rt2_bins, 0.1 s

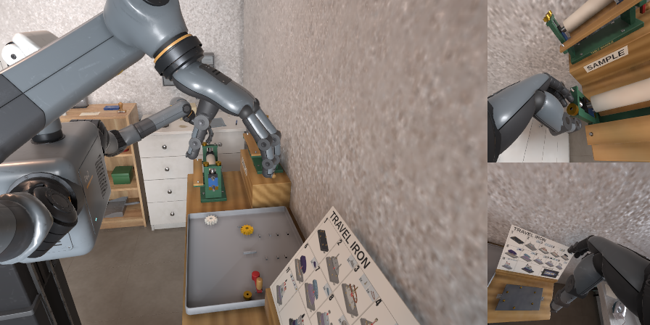R 412 -332 589, 0 0 -100, 91 -42 0, 96, tips 17 -13 122, 29 106 123, 6 107 125, -18 107 121. L 462 690 202, 0 0 -100, -97 -25 0, 38, tips 19 -16 124, 26 -71 125, 6 -70 125, -13 -40 67. Base. Camera 339 -730 775, 20 87 -44, 97 -22 1

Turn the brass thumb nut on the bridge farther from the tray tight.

0 128 128 128 128 128 128 0 128 128 128 128 128 128 128 128 128 128 128 128 128 128 128 128 128 128 174 128 127 128 128 128 128 128 128 128 128 128 128 128 128 128
